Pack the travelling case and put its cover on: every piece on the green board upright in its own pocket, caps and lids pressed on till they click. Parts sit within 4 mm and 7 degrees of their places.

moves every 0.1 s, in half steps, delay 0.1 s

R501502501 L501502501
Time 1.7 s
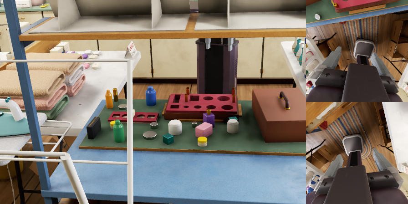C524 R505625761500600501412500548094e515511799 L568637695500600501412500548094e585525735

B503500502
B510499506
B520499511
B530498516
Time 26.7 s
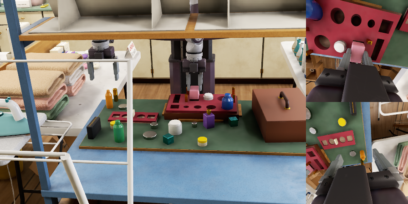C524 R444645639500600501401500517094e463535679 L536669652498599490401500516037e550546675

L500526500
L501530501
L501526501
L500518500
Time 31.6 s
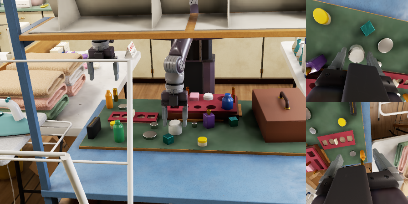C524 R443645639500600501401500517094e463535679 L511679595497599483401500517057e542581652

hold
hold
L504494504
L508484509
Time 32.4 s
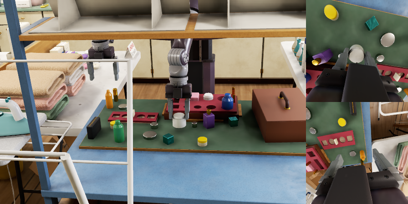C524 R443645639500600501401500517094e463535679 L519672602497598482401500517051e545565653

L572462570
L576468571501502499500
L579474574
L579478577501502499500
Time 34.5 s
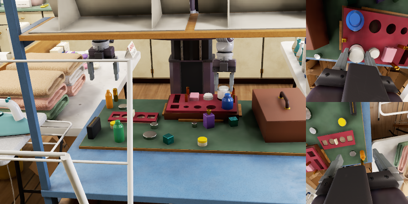C524 R444645639500600501401500517094e463535679 L566669646496598483402500522051e573547676

L499528501
L500530503
L501524501
L501516501
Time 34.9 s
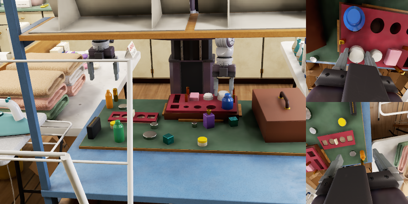C524 R444645639500600501401500517094e463535679 L566675646496599483402500522051e573552676

L501510501
hold
hold
hold
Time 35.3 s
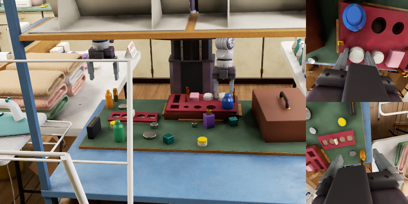C524 R444645639500600501401500517094e463535679 L566676646496598483402500522051e573553676

L501506501500500500510
L501506501500500500508
hold
hold
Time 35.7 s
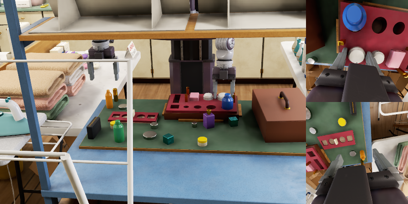C524 R444645639500600501401500517094e463535679 L566676646496598483402500522059e573553676

L500492503
L499476501
L496458496500498500500
L493440487503496500500
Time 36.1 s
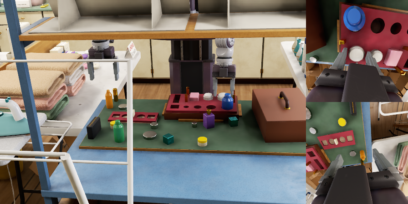C524 R444645639500600501401500517094e463535679 L566671646496598483402500522059e573548676

L489440480504492502500
L485458473504488502500
L484472466506486500500
L483474464506486500500
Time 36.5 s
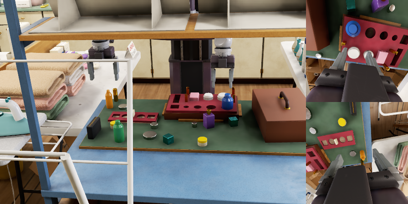C524 R444645639500600501401500517094e463535679 L563660639497599486401499514059e570537667

L481480466504486502500
L485488467504486502500
L487494469504488502500
L484494468504488502500
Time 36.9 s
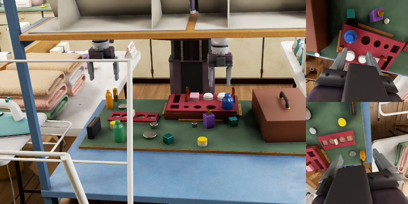C524 R444645639500600501401500517094e463535679 L559657632498599489400498504059e566534659

L481492466504486502500
L473494446504480502500
L464500427507474502500
L461510418508470500500
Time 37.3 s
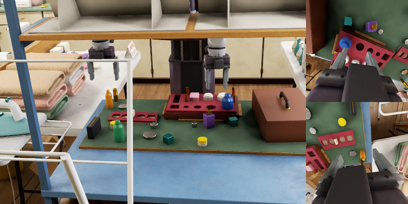C524 R444645639500600501401500517094e463535679 L553656620498600494401498488059e564537656

L461520421508470500500
L468526434507474499500
L476530448504480499500
L485530467501488499500
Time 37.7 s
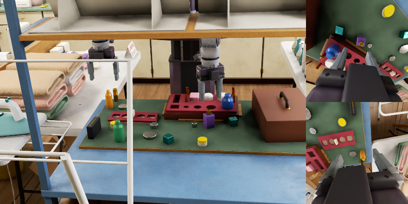C524 R444645639500600501401500517094e463535679 L545661606500600500405500469059e560551649

L493528484500494500500
L499516496
hold
hold
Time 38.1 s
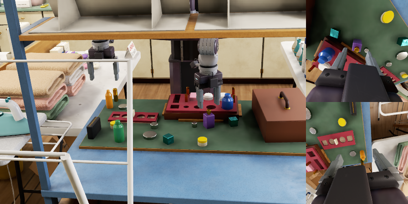C524 R444645639500600501401500517094e463535679 L544664604500600501406501467059e559555647

L501520501499502501487
L501542501
L501556501
L501560501
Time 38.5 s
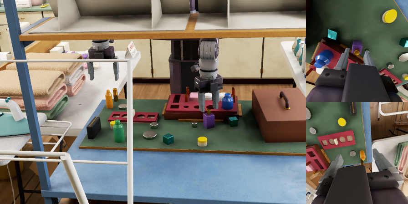C524 R444645639500600501401500517094e463535679 L544672604500600501405500468046e559561646

L500550503
L500532503
L501516501
hold
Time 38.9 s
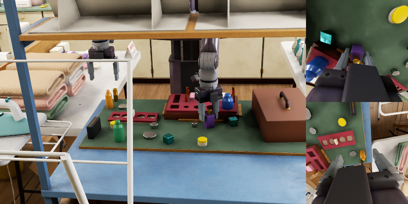C524 R444645639500600501401500517094e463535679 L544679604500600500405500468046e559567645

hold
hold
L500500503500500500479
hold
hold
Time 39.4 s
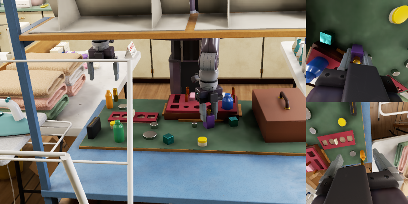C524 R444645639500600501401500517094e463535679 L544679604500600500405500468033e559567645

hold
L499494501
L497484503
L490470512500504500500
L480458522500510500500
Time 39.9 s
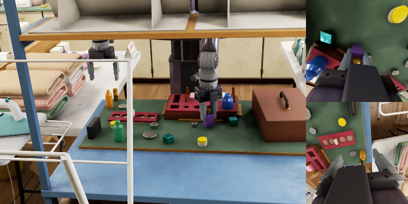C524 R444645639500600501401500517094e463535679 L544677604500600500405500468033e558564646

L467452535500516500500
L455454546500522500500
L445466555500526500500
L438484562501528501500
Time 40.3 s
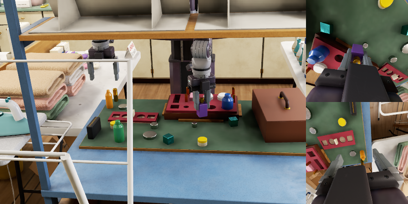C524 R444645639500600501401500517094e463535679 L535667612500600499402500481033e552553652

L435496565501530501500
L436500563501530499500
L441502559500528500500
L448504552501524501500
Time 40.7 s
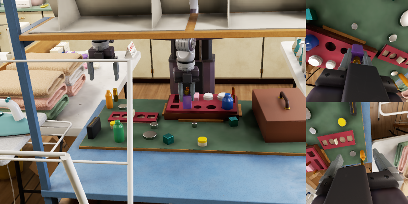C524 R443645639500600501401500517094e463535679 L522665625500600500400500503033e542550659

L459504541501518501500
L472506529500514500500
L484506518500508500500
hold
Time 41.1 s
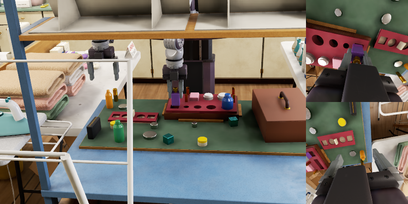C524 R443645639500600501401500517094e463535679 L513666633500600500401500516033e537550662

hold
hold
L503508500
L503514500503500500500
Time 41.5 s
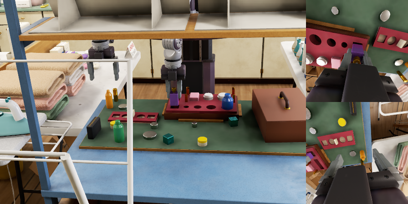C524 R443645639500600501401500517094e463535679 L513667633500600500401500516033e537551662

L500518500
L500522500
L501528501499500501500
L501532501
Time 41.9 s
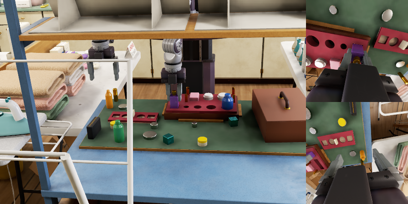C524 R443645639500600501401500517094e463535679 L513671633500600502401500516033e536555660

L501526501
L501516501
L501508501
hold
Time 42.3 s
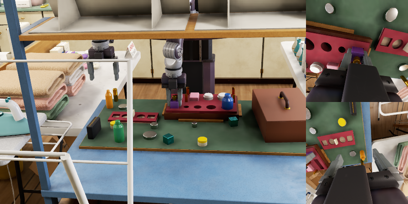C524 R443645639500600501401500517094e463535679 L513676633500600501401499516033e536558660

hold
L501502501500500500510
hold
hold
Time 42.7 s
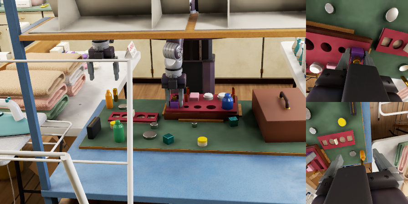C524 R443645639500600501401500517094e463535679 L513676633500600501401500516043e536558660

hold
L501494501
L501478501
L500458500
L497438497
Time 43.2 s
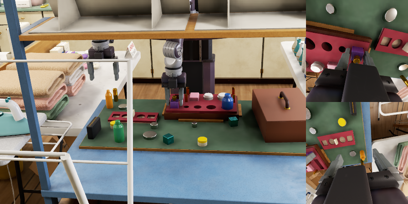C524 R443645639500600501401500517094e463535679 L513672633500600501401500516043e537554661

L485434484497500500500
L467448462492500500500
L453480445489500503500
L446516438489500503500
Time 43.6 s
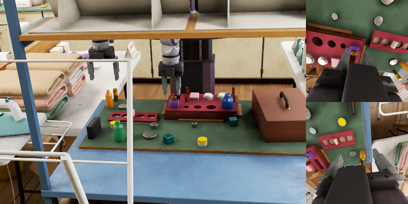C524 R444645639500600501401500517094e463535679 L508660627499600497401500516043e537550663

L446542438487500501500
L448552439486500502500
L453552445487500504500
L462550454489500503500
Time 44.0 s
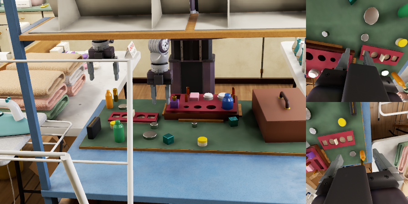C524 R443645639500600501401500517094e463535679 L496668614498599488401500516043e532568659

L473544468491500503500
L485538484494500503500
L494526494
hold
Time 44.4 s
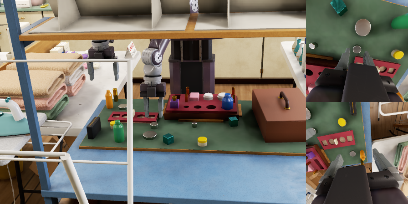C524 R443645639500600501401500517094e463535679 L491677608497599484401500516043e530580659

hold
hold
L501514501
L501524501
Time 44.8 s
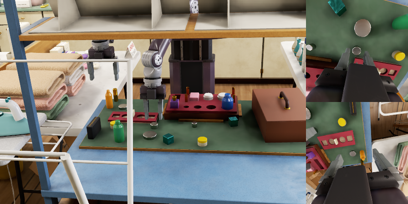C524 R443645639500600501401500517094e463535679 L491678608497599484401500516043e530581659

L501532501
L500534500
L501530501
L501520501
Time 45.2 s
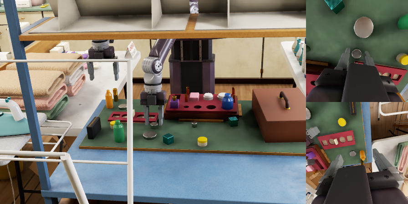C524 R443645639500600501401500517094e463535679 L491685608497599484401500516043e530588659

hold
hold
L501500501
hold
L501500501497500500479
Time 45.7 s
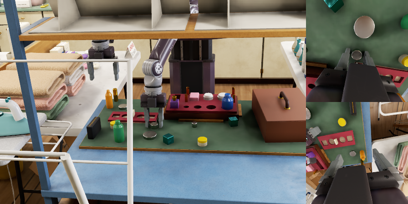C524 R443645639500600501401500517094e463535679 L491686608497599484401500516043e531589659

hold
L501502501500500500500
L501502501
L501498501
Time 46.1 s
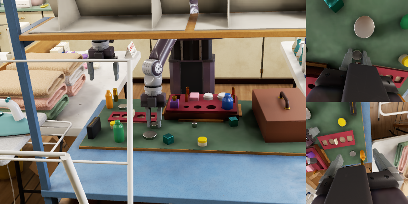C524 R443645639500600501401500517094e463535679 L491686608497599483401500516030e530588659

L506488503500500500490
L515478505
L539468509
L565464516
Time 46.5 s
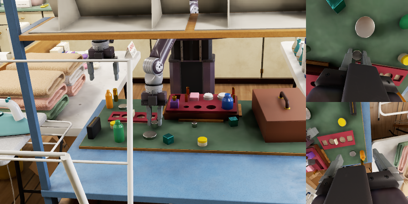C524 R443645639500600501401500517094e463535679 L493683608497598483401500516030e531579658

L583460520
L597462524
L601464525
L603464524501500499500
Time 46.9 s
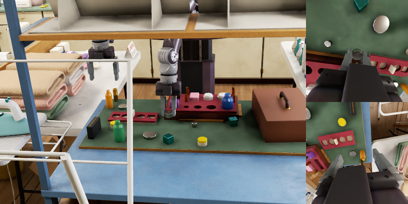C524 R443645639500600501401500517094e463535679 L512674612496598482401499516030e540560656

L603462524
L603464524
L603464524
L603464524
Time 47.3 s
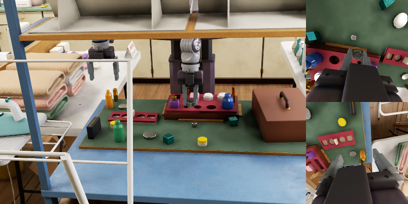C524 R443645639500600501401500517094e463535679 L533666617496598483401499516030e553546656

L603466524
L601470525
L593480522
L579492516501502499500
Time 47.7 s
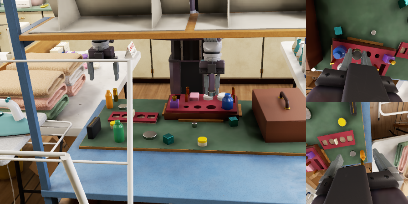C524 R444645639500600501401500517094e463535679 L555658622496598483401499516030e566537657

L559502510
L541508505
L523506503
L508502503500500500500
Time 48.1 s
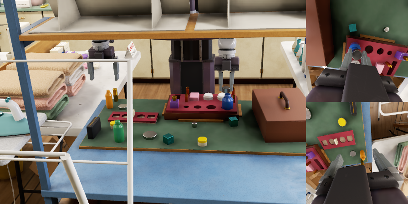C524 R444645639500600501401500517094e463535679 L566659624497599483401500517030e572536656

L503502503
L501502501
hold
hold
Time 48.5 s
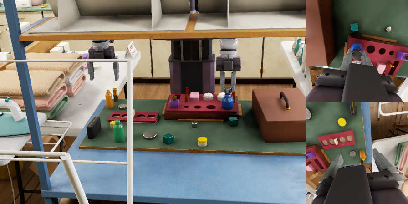C524 R444645639500600501401500517094e463535679 L566659624497599483401500517030e572536656

L500508503
L499516501
L499522501
L501524501
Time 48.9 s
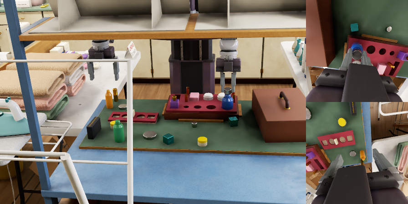C524 R444645639500600501401500517094e463535679 L566661624497599483401500517030e572539654

L501518501
Re499498499 L501512501e501510504
Re499498499 Le501506507
hold
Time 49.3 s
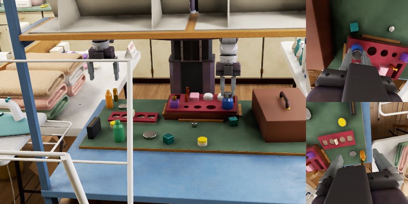C524 R444645639500600501401500517094e463535679 L566664624497599483401500517030e572541654

L501504501
hold
L501504501500500500510
L501504501500500500508
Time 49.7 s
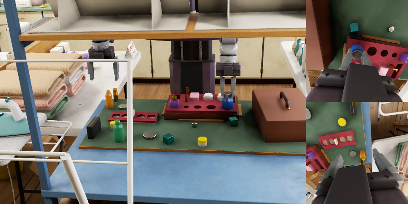C524 R444645639500600501401500517094e463535679 L566664624497599483401500517034e572541654

hold
hold
L500498503
L500480503
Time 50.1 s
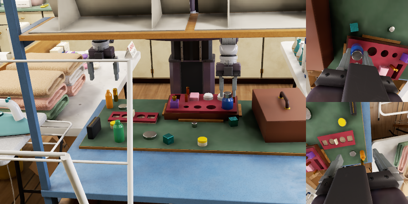C524 R444645639500600501401500517094e463535679 L566664624497599483401500517038e572541654

L500466503503500500500
L501468501513500499500
L501480501521498496500
L501498501521498496500
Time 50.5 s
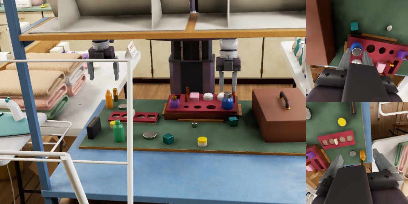C524 R444645639500600501401500517094e463535679 L566658624498600492401500516038e572537656

L501514501518500496500
L501514501
hold
hold
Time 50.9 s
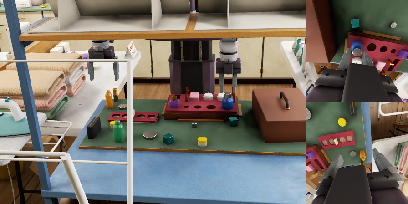C524 R444645639500600501401500517094e463535679 L566660624500600500401500516038e572540654

L500500503500500500462
hold
hold
L501502501
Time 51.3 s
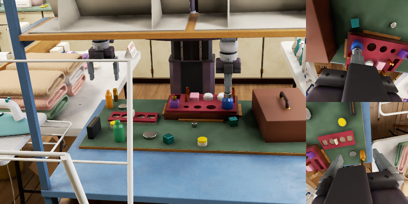C524 R444645639500600501401500517094e463535679 L566659624500600500401500516000e572540654

L501504501
L500508503
L499512501
hold
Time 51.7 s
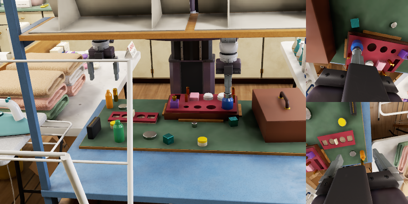C524 R444645639500600501401500517094e463535679 L566661624500600500401500516000e572541654

L501506501
L501506501
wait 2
L501512501
L501518501
L501522501
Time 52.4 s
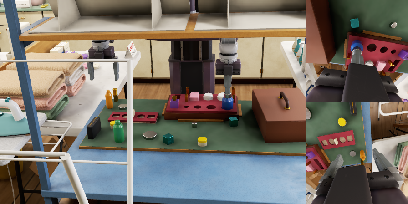C524 R444645639500600501401500517094e463535679 L566661624500600500401500516000e572541653

L501526501501502501500
L501528501
hold
L501518501
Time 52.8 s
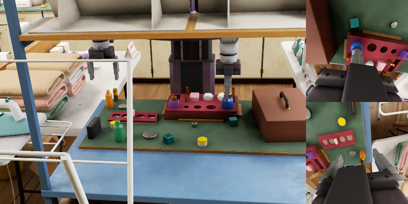C524 R444645639500600500401500517094e463535679 L566661624500600500401500517000e572541653

L501512501
L501508501
L501506501
hold
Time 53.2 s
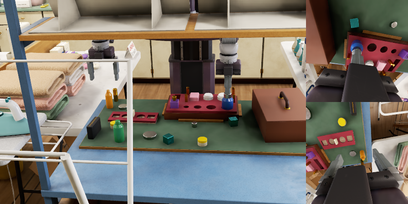C524 R444645639500600501401500517094e463535679 L566661624500600501401499517000e572541653

hold
R500508511500500500460 L511492497500500500540
R499518525500502500460 L527482494500500500540
R498528541500504500460 L548480487500500500533
R496536554499504501477 L571482482
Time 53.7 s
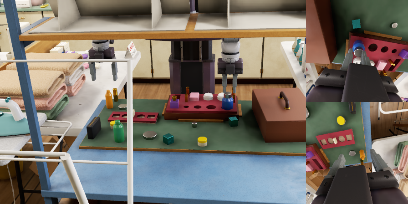C524 R443647642500600501402500518054e462535680 L570658623499600501401499517045e576539654

R497542561499504501500 L587486475
R497544564500504500500 L593488473
R497540558500504500500 L585490477
R496534548 L570490481
